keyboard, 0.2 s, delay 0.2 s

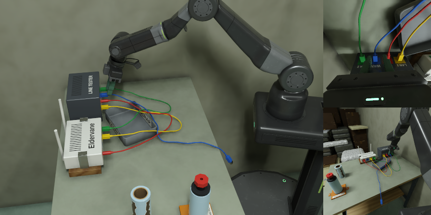R -226 860 1246, -31 95 -7, 22 0 -98, 32. Base. Camera 939, 0 61 79, 100 0 0

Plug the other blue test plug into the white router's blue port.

> d36 r1 s22 i1 q13 l1
